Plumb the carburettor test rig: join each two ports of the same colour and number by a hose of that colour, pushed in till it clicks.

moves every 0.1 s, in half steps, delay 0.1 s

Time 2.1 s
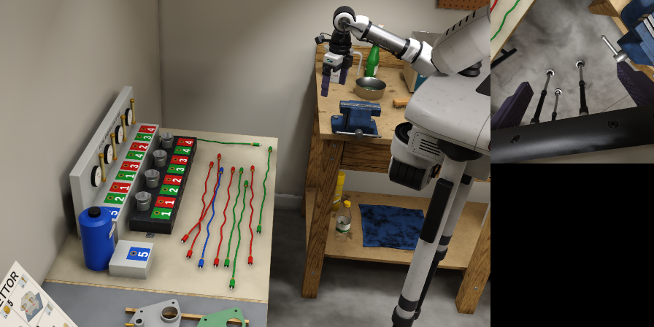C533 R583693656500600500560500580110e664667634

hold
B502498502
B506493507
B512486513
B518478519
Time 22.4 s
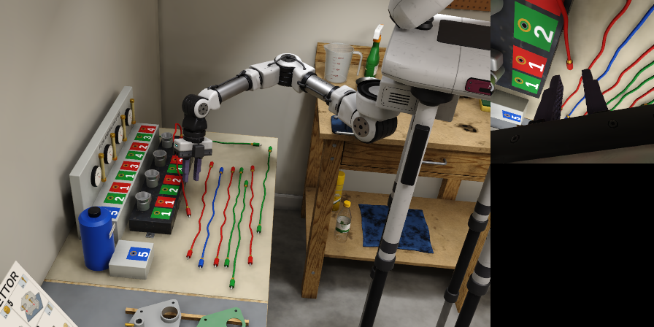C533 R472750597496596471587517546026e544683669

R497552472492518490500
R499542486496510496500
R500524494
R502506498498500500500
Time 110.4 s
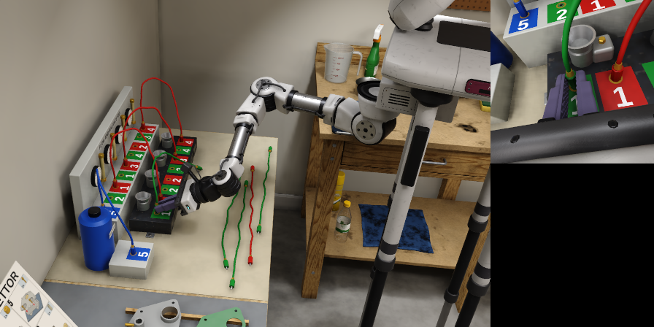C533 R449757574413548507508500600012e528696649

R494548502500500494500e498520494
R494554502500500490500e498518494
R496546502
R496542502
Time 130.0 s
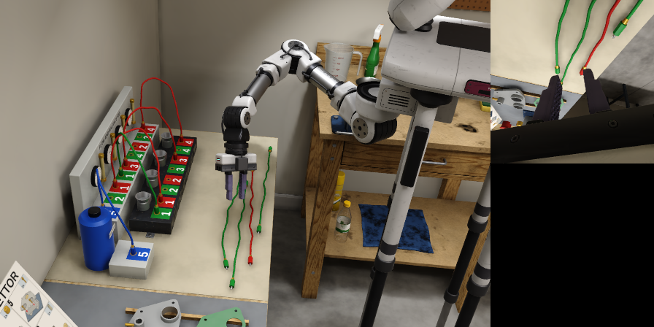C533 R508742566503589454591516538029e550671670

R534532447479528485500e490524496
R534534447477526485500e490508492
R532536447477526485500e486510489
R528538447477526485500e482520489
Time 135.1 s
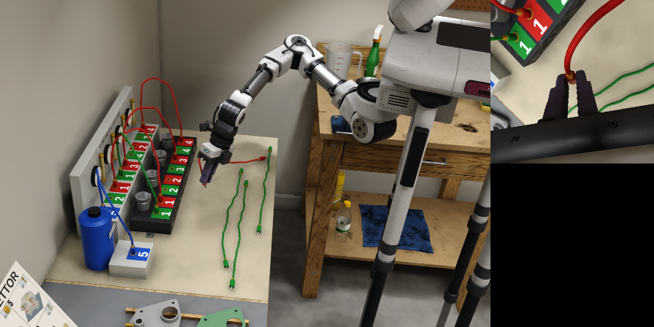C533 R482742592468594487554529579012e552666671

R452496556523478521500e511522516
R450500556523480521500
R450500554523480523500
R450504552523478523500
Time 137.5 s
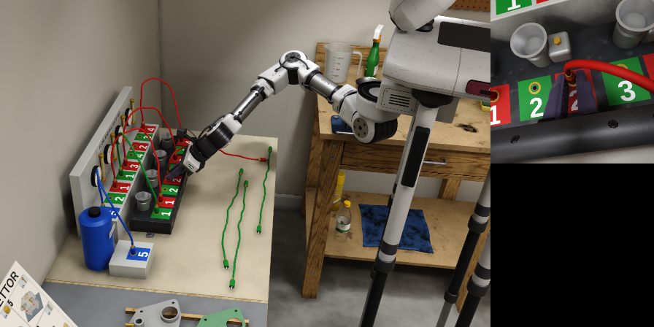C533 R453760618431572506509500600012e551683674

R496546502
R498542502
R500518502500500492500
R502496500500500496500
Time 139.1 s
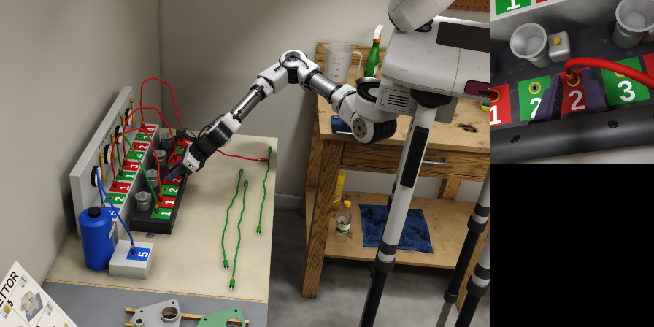C533 R453758618433574506508500600026e551681674

R534464497500500498500
R552446498504496488500
R562442500505490476500
R567450513507488468500e540442510
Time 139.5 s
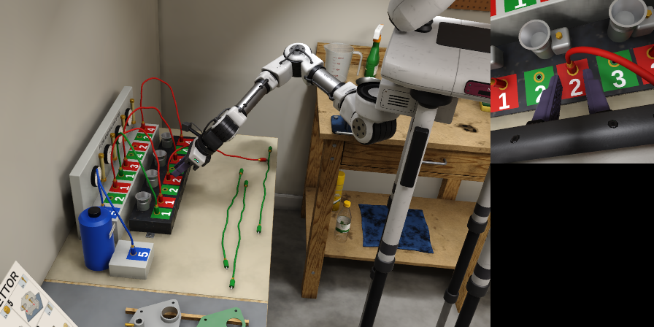C533 R459752617435576506507499600029e555673675

R571462527507488466500e547482524
R574474539505488466500e551500530
R574484545505488466500
R572490551505488466500e547492520
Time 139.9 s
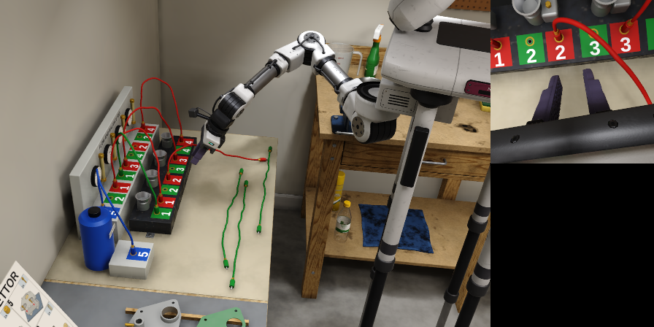C533 R477742623457590504497494600029e568665680

R570494555507488466500e543516526
R568498557507488468500e539516523
R568504557507488466500e533498513
R568506559507488466500e528490507
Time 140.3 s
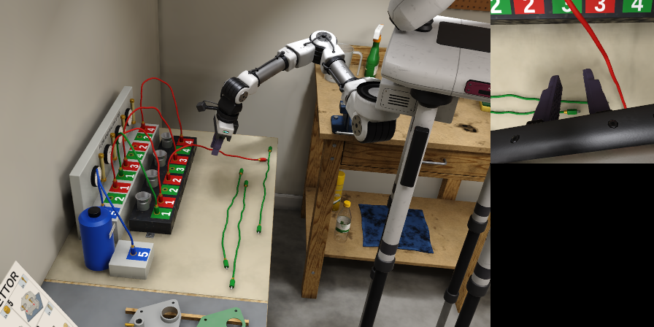C533 R492741635479598505486492599029e577666684

R566508559505488466500e528492507
R566512559505490466500e522494505
R566514559507490468500e518494503
R564518558507488468500e514496503
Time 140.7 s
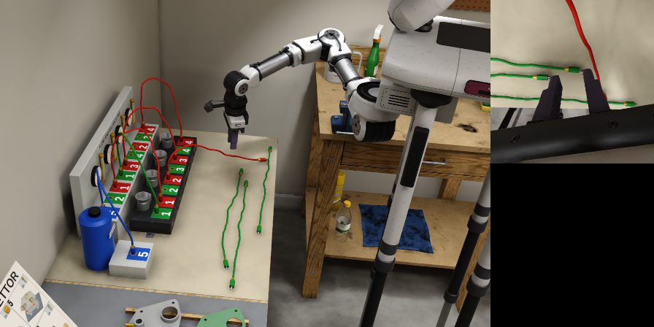C533 R505743646501600508477493597029e581665685

R562522558507488468500e512500504
R562530556507488466500e504504502
R558536552507488466500e496510502
R550548542507488468500e482518501
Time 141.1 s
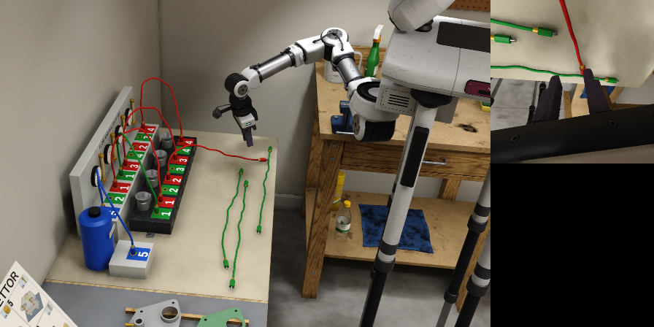C533 R521749660527595514465496594029e584666686

R541558532507490472500
R529556519505494480500
R514542509502496490500
R508522504500498496500
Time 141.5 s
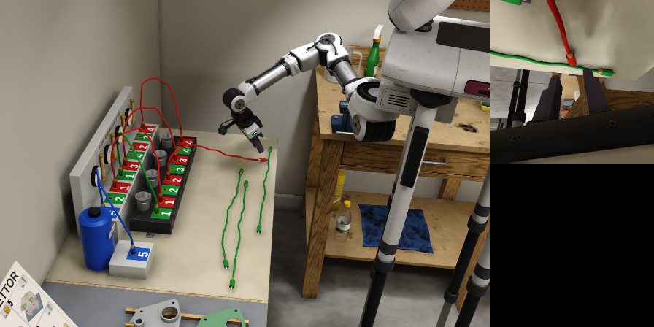C533 R528760665543588519459500591029e579672687

hold
R500500500
hold
R500504500502500500497
R504518504
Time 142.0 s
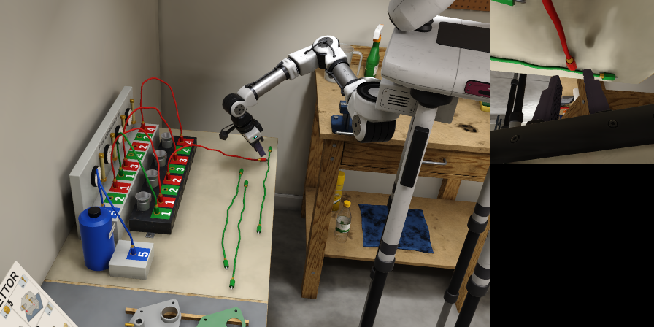C533 R529762666543588519458500591029e579673687

R510534506500500498500
R512536506e500516504
R510530504e500510502
R506520502
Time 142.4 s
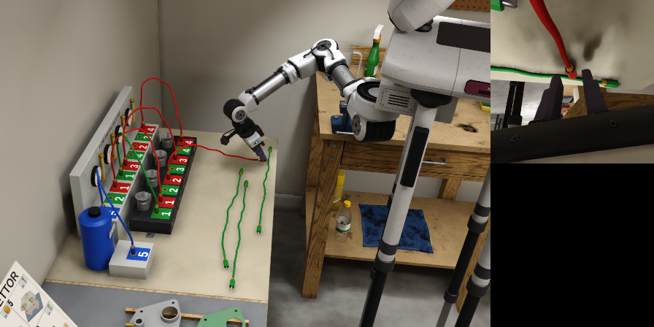C533 R531768667544587520458500591026e579676688

R504514502
hold
hold
R500500500500500500474
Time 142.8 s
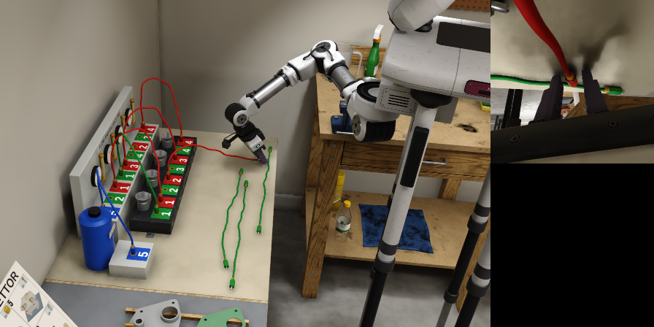C533 R532771667544587520458500591026e579677688

hold
hold
hold
hold
hold
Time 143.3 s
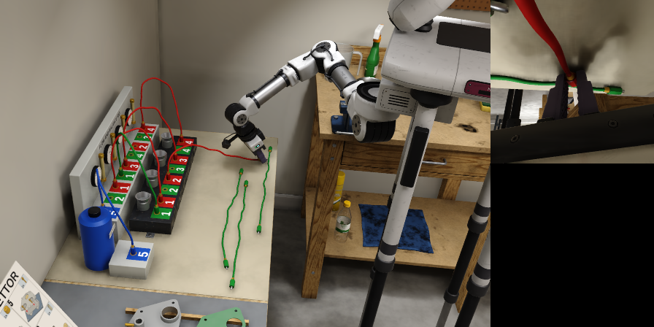C533 R532771667544587520458500591012e579677688

hold
hold
R496476498496500500500
R490450496490498500500
R480424497480496501500
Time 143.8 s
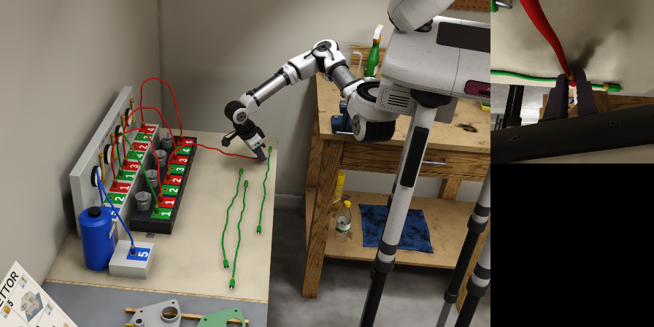C533 R531767667544588518458502591012e580676688

R470410497470496501500e524472501
R458408500464496503500e516478499
R450412504464496503500e502490498
R444416508464496505500e490498496
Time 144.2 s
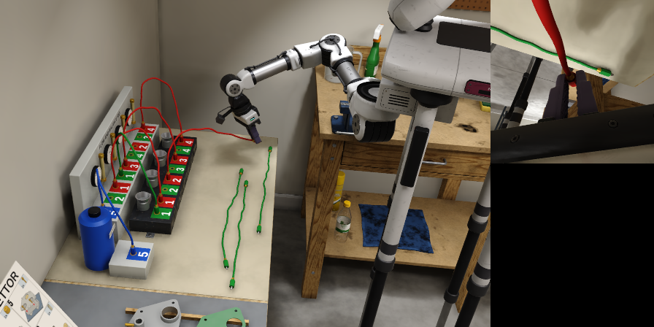C533 R522746667541591496455524586012e584671688

R438418508464498507500e482506497
R432422511464500509500e474512495
R430426513466502511500e464510491
R427432515466504513500e457512488
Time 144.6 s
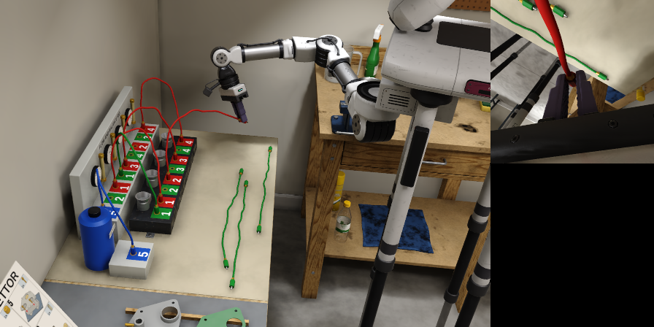C533 R508729670535590473452542577012e578672687

R423434517469506517500e453514486
R421440517471508519500e451512482
R417444517473510523500e447510478
R413450517477512525500e445506472
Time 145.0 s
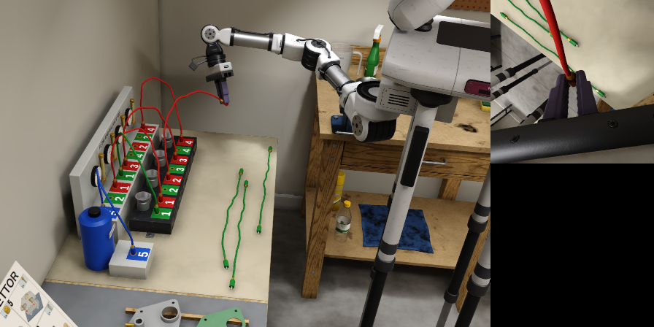C533 R491715674520585451449552569012e567675683

R409456518483512529500
R402464514487512533500
R400474512489512532500
R398492506493512534500
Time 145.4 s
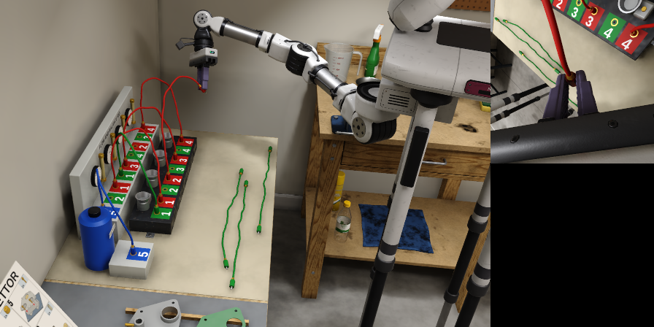C533 R471707677497581441444547568012e553676675

R396508496499512536500
R403526482501512536500e488518494
R413544469503510536500
R425560463505508536500
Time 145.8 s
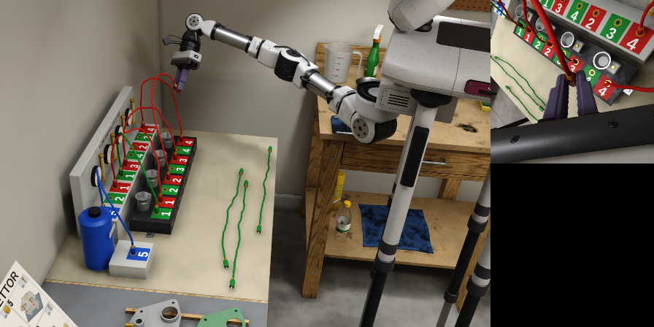C533 R452711675475577442439534571012e548679671

R434566455507508536500
R438568450509506536500
R440568446511504536500e523550517
R440570446509504532500e502550504
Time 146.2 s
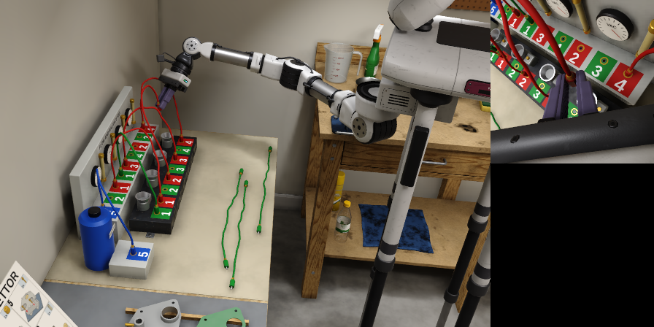C533 R436726664451570448435510576012e554692677

R442570448507504524500e486546491
R444566450505502514500
R448560454
R461546464
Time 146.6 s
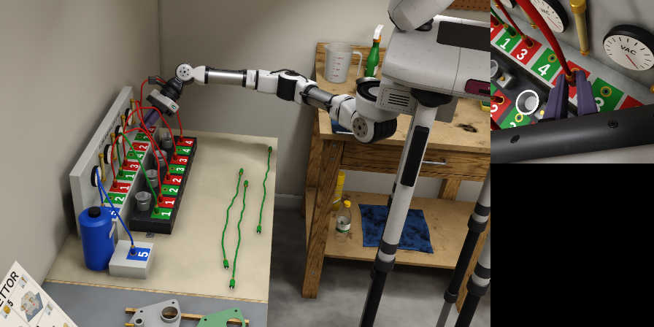C533 R424740654442566451436500577012e548701672

R473532475
R486516489
hold
hold
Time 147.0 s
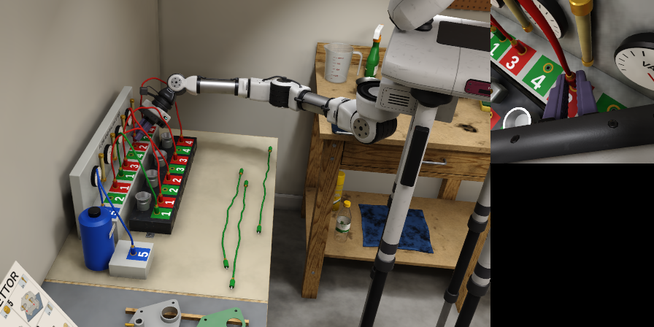C533 R420745650442566452436500577012e544703668

hold
hold
R500506498
R500514498
R500520500
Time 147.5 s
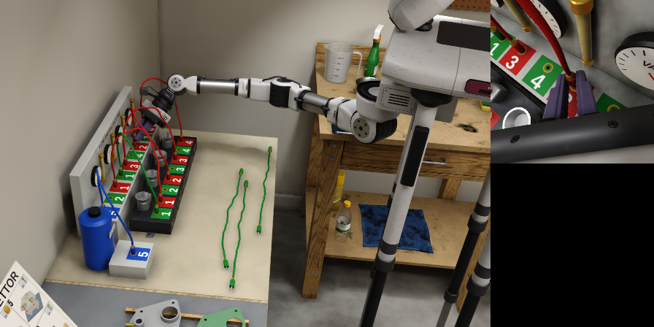C533 R420745650442566452436500577012e544704668

R500522500502500500500
R500528500502500498500
R498542498502500496500
R498548498
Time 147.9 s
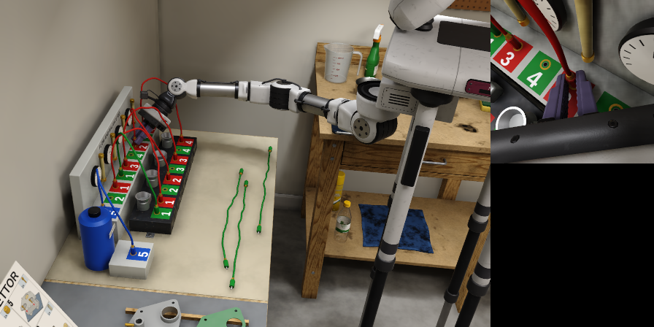C533 R420748650442566452436500577012e544706667

R498554498504500494500e490510490
R498548498
R498544498
R500522500504500494500
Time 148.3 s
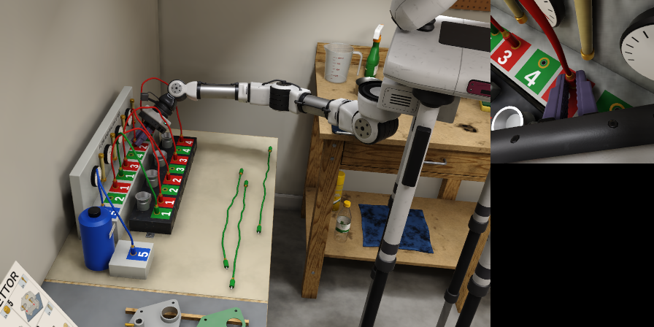C533 R420750650442565452436499577012e543706667

R500502500502500496500
R500496500
R500496500500500500500
hold
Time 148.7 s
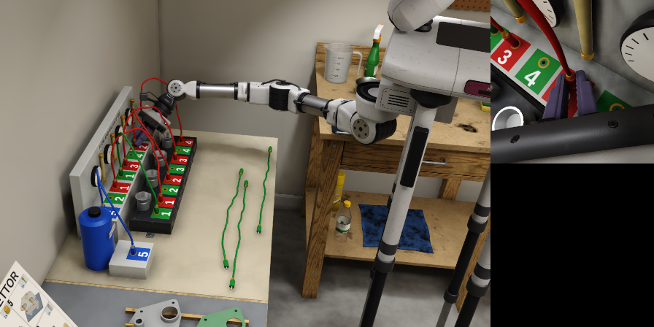C533 R420750650443567452436500577012e544705668

hold
R502494500500500500514
hold
hold
hold
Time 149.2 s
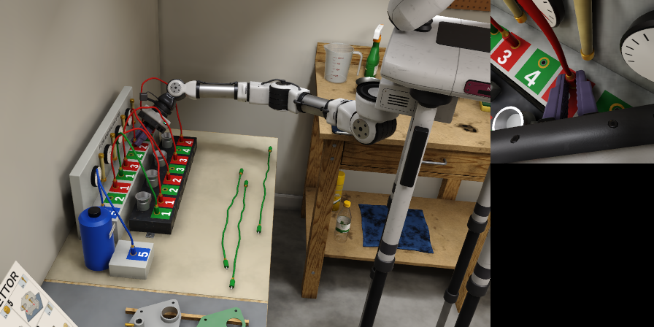C533 R420749650443566452436500577019e544705668

hold
hold
hold
hold
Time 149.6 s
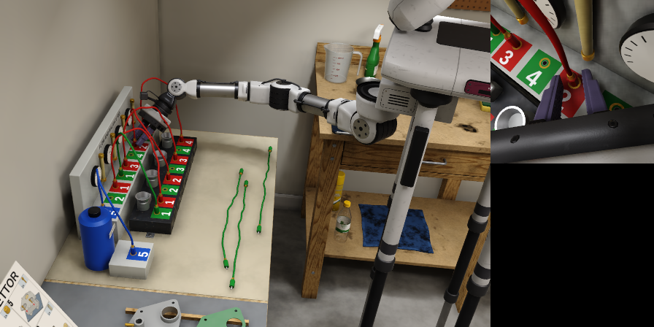C533 R421749650443566452436500577026e544705668

R513484514500500500503
R529468527
R546448540e546470544
R556436546502498500500e554460548
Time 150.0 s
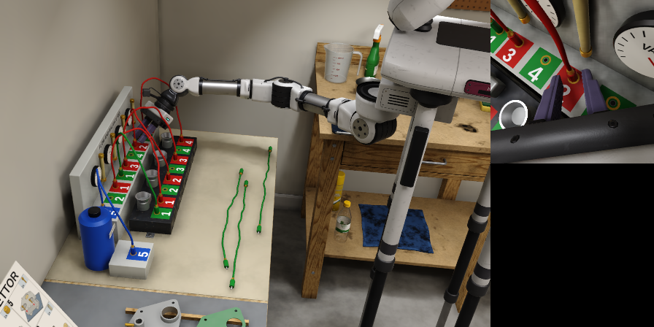C533 R423745653442566452436500577026e547704671

R560434550512494494500
R560434550524490487500
R558432550529488483500
R560432550531488483500
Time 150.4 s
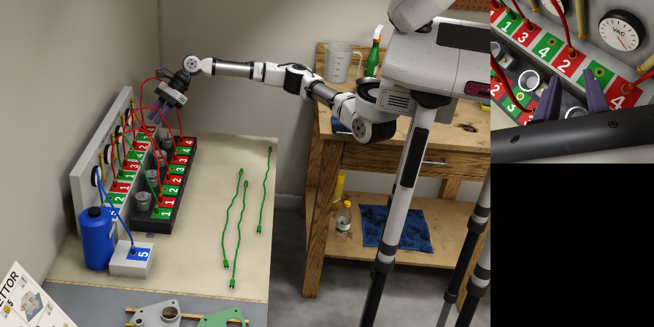C533 R438730665449575458432495573029e558689679

R560434550531486483500e518420501
R562436550531486483500
R570440541531486483500
R579452529533486483500
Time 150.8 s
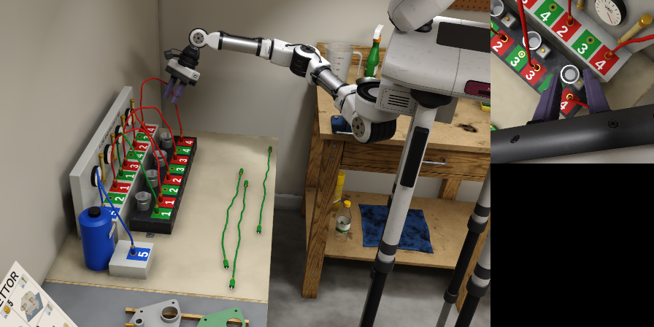C533 R451715675463589473424488564029e563673680

R588474505533488483500e554436510
R595496482531488481500
R593518464531486481500e553472512
R584534453531486483500e537500515
